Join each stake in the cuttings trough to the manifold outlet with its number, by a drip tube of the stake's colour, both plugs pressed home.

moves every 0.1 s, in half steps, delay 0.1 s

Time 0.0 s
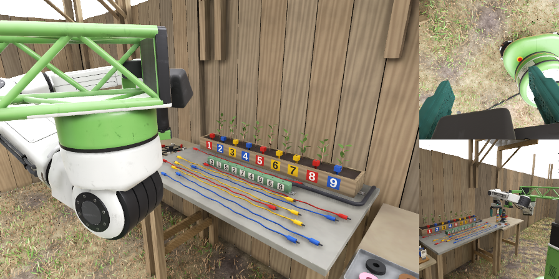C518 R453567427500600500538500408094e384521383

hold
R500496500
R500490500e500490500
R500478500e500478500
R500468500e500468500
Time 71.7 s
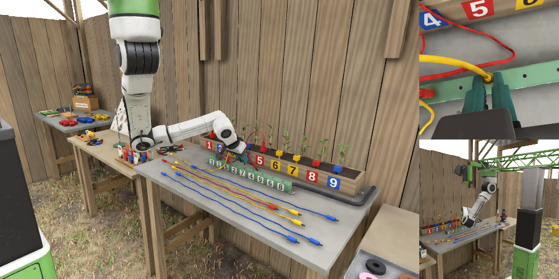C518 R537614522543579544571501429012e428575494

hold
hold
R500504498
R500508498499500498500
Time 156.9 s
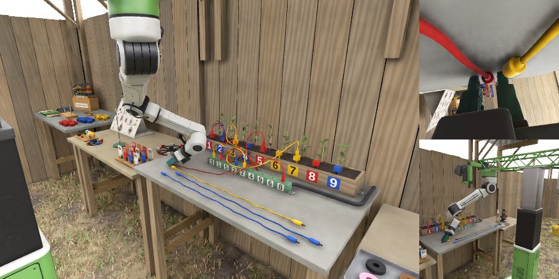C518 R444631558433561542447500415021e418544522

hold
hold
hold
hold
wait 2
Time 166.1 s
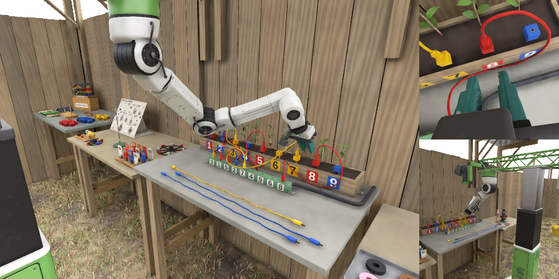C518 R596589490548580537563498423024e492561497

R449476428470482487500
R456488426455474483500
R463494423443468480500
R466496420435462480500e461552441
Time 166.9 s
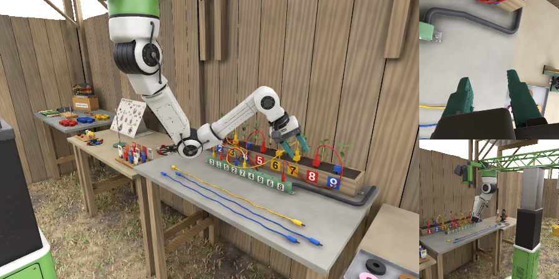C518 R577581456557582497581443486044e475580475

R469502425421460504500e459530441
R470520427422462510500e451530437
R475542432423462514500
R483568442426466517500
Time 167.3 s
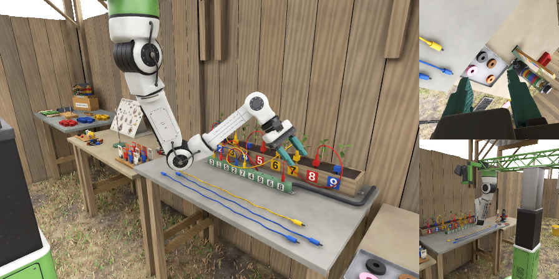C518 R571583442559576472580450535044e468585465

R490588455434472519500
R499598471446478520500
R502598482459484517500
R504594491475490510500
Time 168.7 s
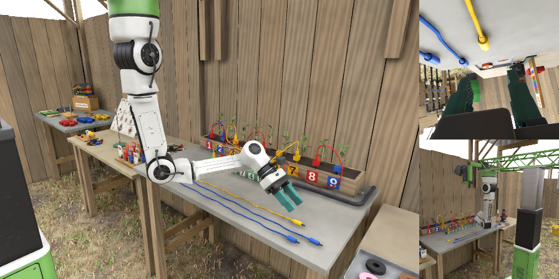C518 R569618430557561445570500571044e454589450

R503508497
R505518495
R508528494
R508534492
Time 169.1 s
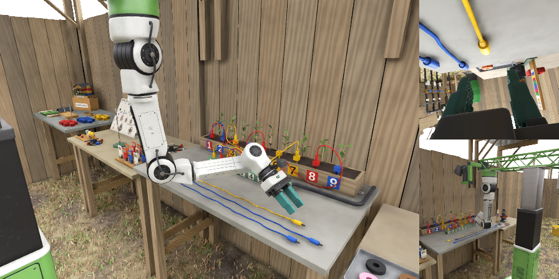C518 R570622430556561445570500571039e455589451

R508536494
R505536497500498500500
R500532498
R498522500
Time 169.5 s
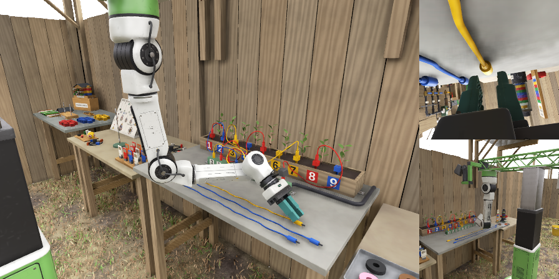C518 R571629429557561445570500572021e456589451

R500512500
hold
R500502500
hold
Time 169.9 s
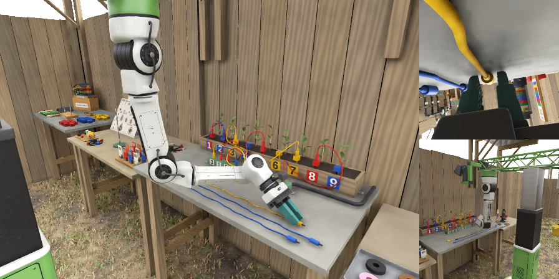C518 R571631429557561445569500572021e456589451

R500500500500500500479
hold
hold
hold
hold
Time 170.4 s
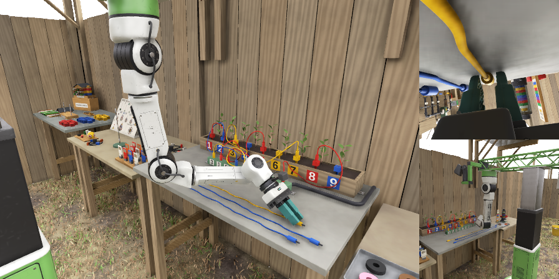C518 R571631429557561445569500572014e456589451

hold
hold
hold
R498486500
R498466501
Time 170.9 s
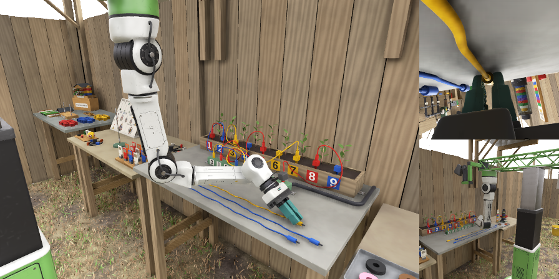C518 R571631429557561445569500572012e456589451

R497434505502500500500
R494410509502502500500
R490396518509504498500
R485400529516506494500
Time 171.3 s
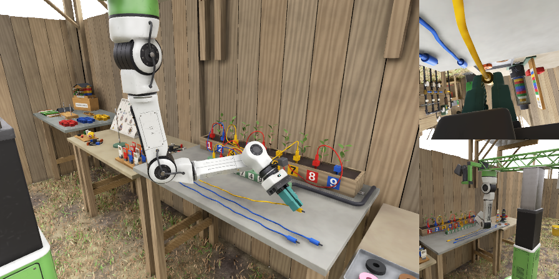C518 R570613431557563446570497571012e455589451

R481424545529510489500
R479454555541516483500
R480480565556524482500
R483496572566528483500
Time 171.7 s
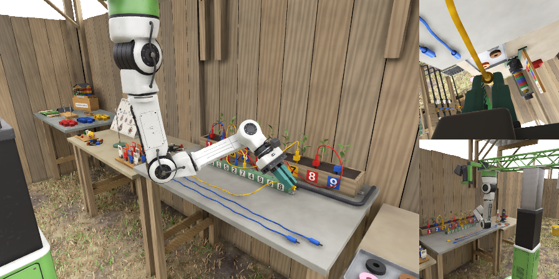C518 R566602440559568457575475562012e455589451

R482504574572532484500
R482506576575534489500
R483506580576536493500
R483506580577538498500
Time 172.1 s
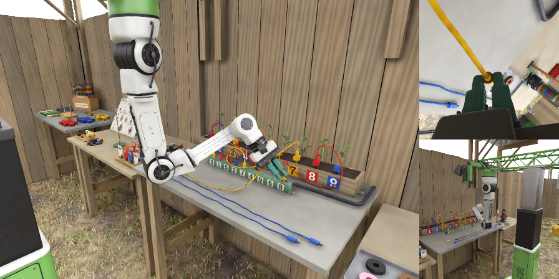C518 R563603456559579482581444520012e453589450

R481506580575538504500
R483506580574540509500
R487508581572540515500
R491510580572540519500
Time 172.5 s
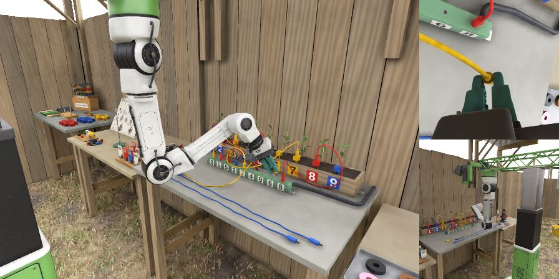C518 R559605476554583513580454460012e452589449

R500514576565536522500
R510522572557532522500
R519526560545526519500
R520526546533520516500
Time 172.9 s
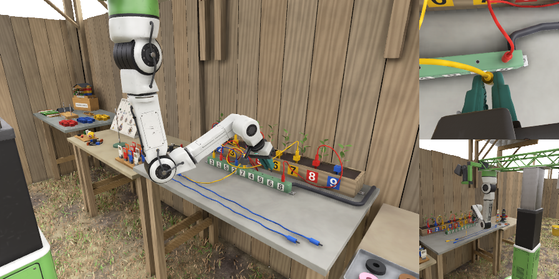C518 R560608489548581533572485432012e454589451

R519524531522512511500
R516524520511506507500
R510516511
R503508505
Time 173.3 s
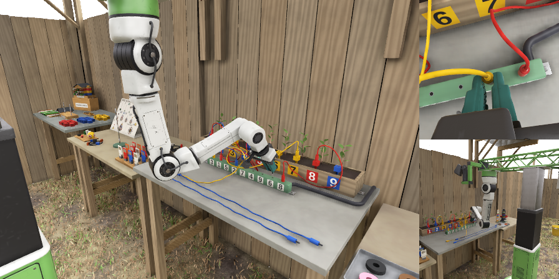C518 R564614496545579541566501425012e457589455

R500504500
R500502500
hold
hold
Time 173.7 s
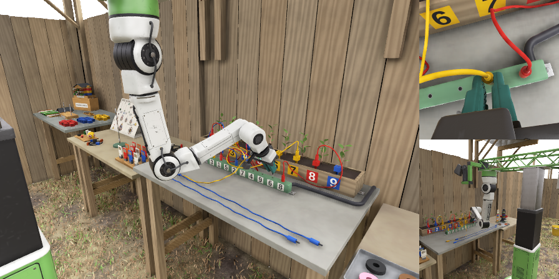C518 R564615496545579541567500425012e457588455

hold
hold
hold
hold
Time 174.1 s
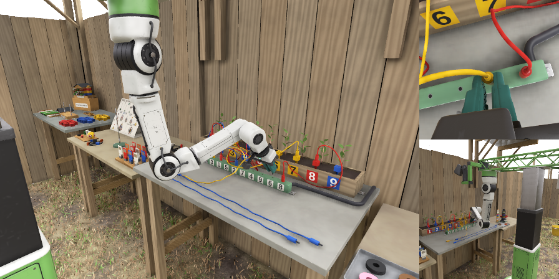C518 R564615496545579541567500425012e457588455

R500502500
R500508500502500499500
R500514500
R500516500
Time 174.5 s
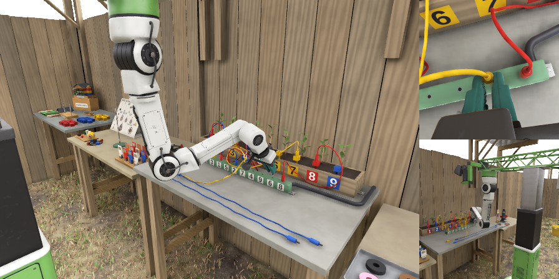C518 R564616496546579541567500425012e457589454

R500516502
R498518500
R498524500
R499530498
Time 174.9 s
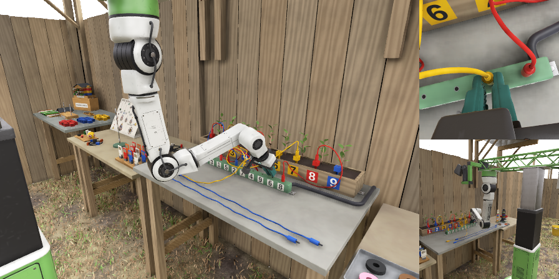C518 R564619496546578542567500425012e456589453

R499536498497500503500
R499538496
R495540497
R493542496
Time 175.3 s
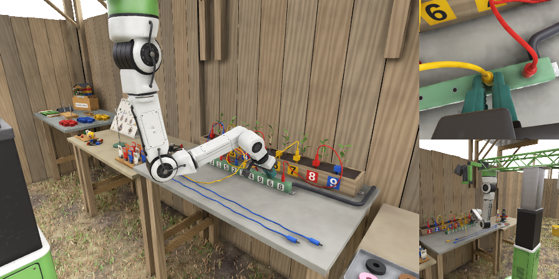C518 R564621496548577543567500426012e455589453

R493542496492500508500
R497534495
R495534495
R495530497
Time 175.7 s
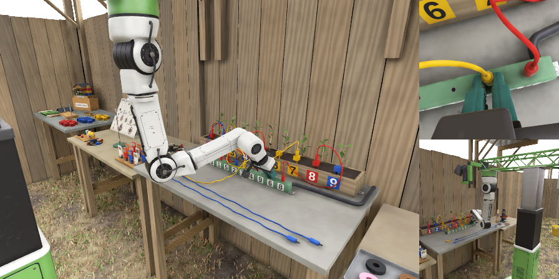C518 R564622496548577543567500425012e455589452

R495516497
R497500497494500507500
R497496497
hold
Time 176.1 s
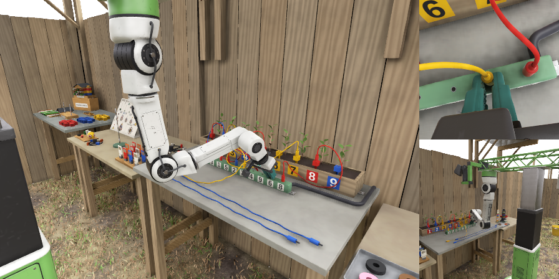C518 R564622496546578541567500425012e455589453

hold
R499496498500500500512
hold
hold
hold
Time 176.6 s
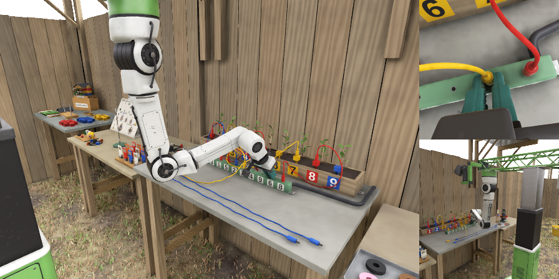C518 R564621496546579541567500425021e455589453

hold
hold
R498498500
R495492497
R488484489
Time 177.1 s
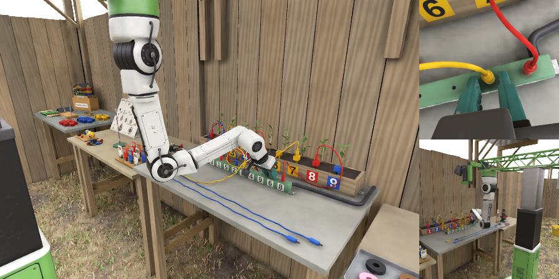C518 R564621496546579541567500425024e455589453

R475468477
R463452466
R454438460
R452428460500500500520
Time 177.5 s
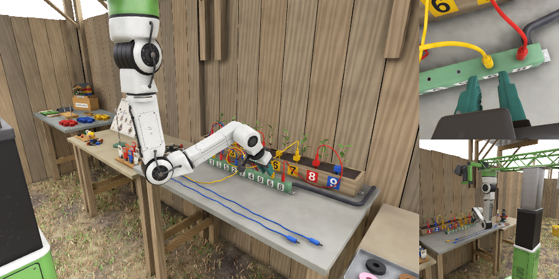C518 R556611489546579541566500425024e450589447

R447430471
R440438486e475498459
R426450509501502502500e470496452
R413462529503504505500e465494448
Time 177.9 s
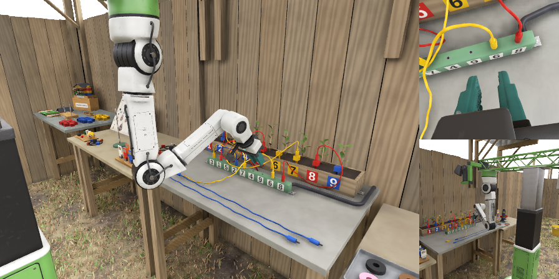C518 R545599486546579541566500425025e446589441

R395478551508514510500
R379490566517526516500
R367506575527540525500
R362520580535552535500
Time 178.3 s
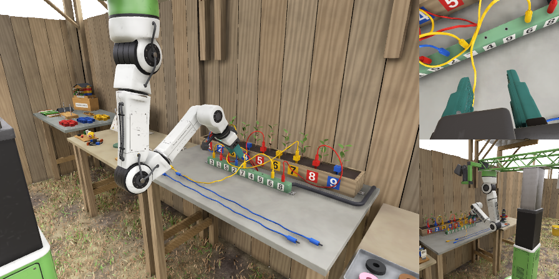C518 R522595497545579541555512417044e437587429

R359532582540560547500
R359536584542562557500
R361536584543558568500
R361536584542554576500
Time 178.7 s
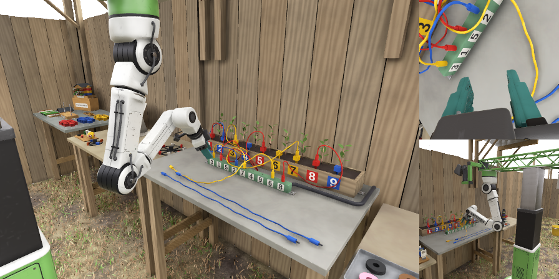C518 R493602515535581547505548412044e427585423

R363536583537550587500
R369536584532544598500
R382534581524536605500
R398534574518528607500
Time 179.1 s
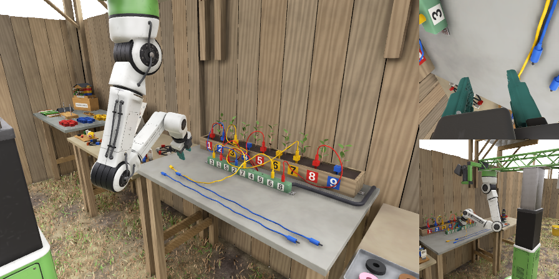C518 R465609532501580560443550435044e421584427

R424532562510520595500
R445528549504512577500
R468524531500506553500
R486518517499502531500
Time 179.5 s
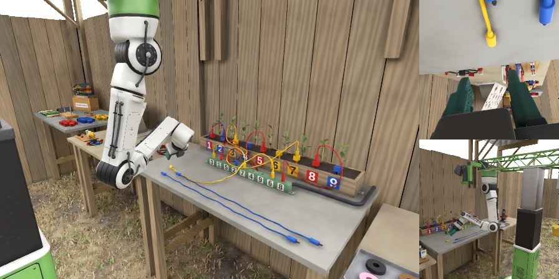C518 R449616544464565567416508447044e422586434

R498510508501502513500
R501506502501500504500
hold
hold
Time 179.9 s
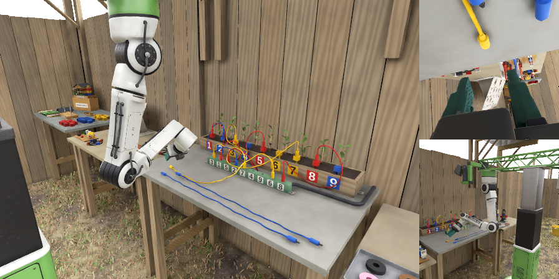C518 R448618546458561567415500447044e424586437

hold
R500502500500500500477
R498508501
R497518505
R494528507
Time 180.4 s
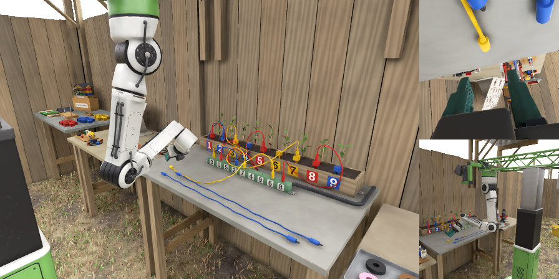C518 R448619546458561567415500447044e424586437

R496536507
R497538505
R498536501
R498532500
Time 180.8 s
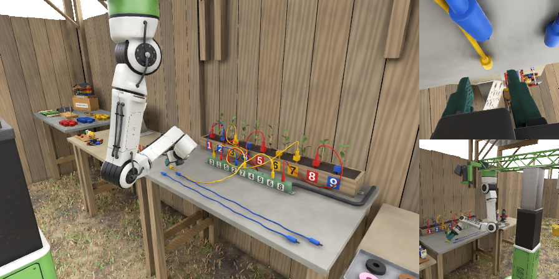C518 R447627547458561567415500447040e424587437

R500522500498502500500
R502512500
R500504500500500500500
hold
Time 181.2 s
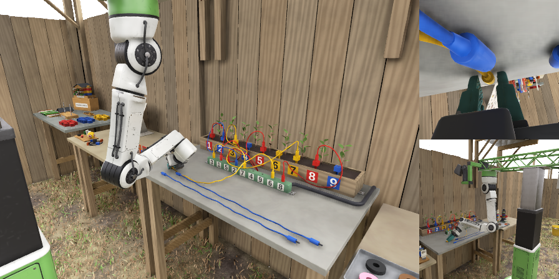C518 R447631547459562567415500448021e424587437

R500500500
R500500500500500500479
hold
hold
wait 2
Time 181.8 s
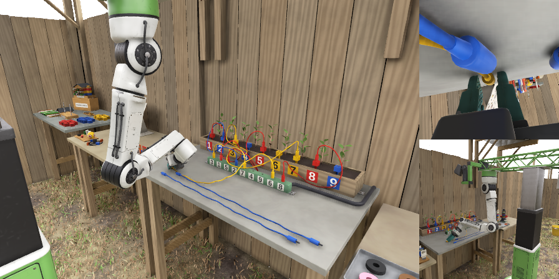C518 R447631547459562567415500447020e424587437

hold
hold
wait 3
R500480500
R502454499
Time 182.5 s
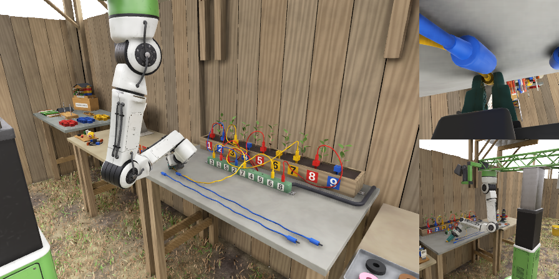C518 R447631547459562567415500447012e424587437

R512406495
R527364492500498498500
R560338498502496492500
R599336507504494484500
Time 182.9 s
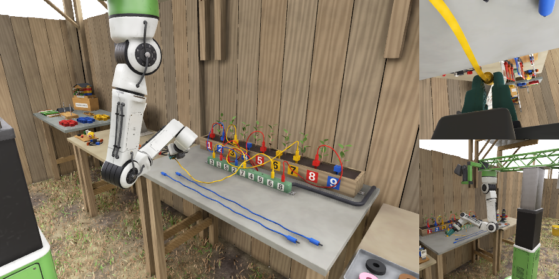C518 R450613547459562567415501447012e425587438

R641354513506490473500
R669384516510484459500
R686432513509478447500
R691474509507472436500
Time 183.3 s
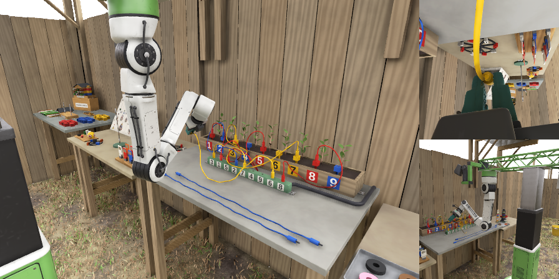C518 R477583549467566567421519442012e449589454

R690496504506468430500
R686502497504466425500
R666506476498464423500
R645506452493464424500
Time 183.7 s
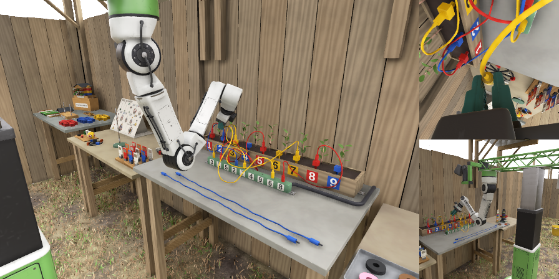C518 R516580549486575565455553428012e471584465

R622506428489462427500
R607508412484460428500
R597508412480460429500
R594508424475460430500
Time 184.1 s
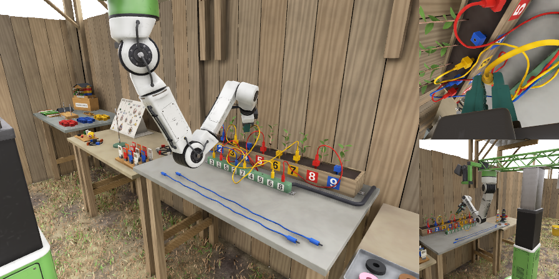C518 R544581535511581558508558419012e479582463

R594510450470460435500
R592514477469462441500e526490488
R580524503471468450500
R569534523475474459500
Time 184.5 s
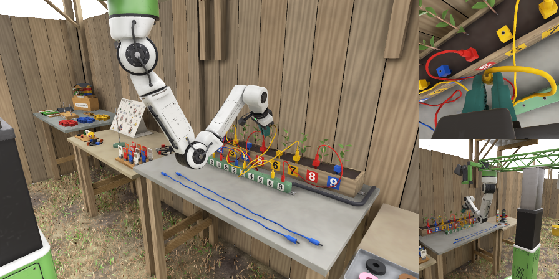C518 R564583524533581548553527419011e482581459

R557542538482482471500
R547544544488488481500
R534544539494494490500
R523540532
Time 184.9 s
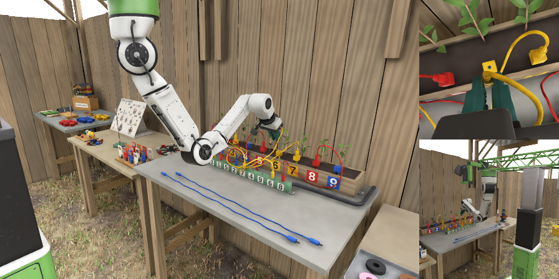C518 R578592531545579542568501426012e488578462

R512530519
R504516509500500500500
R500506502
hold
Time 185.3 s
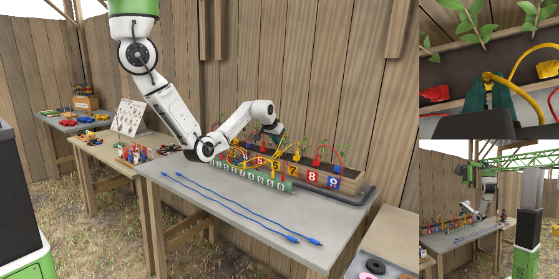C518 R580598534545579542568500427012e488577463

hold
hold
R500504500500500498500
R500508502
R500512502
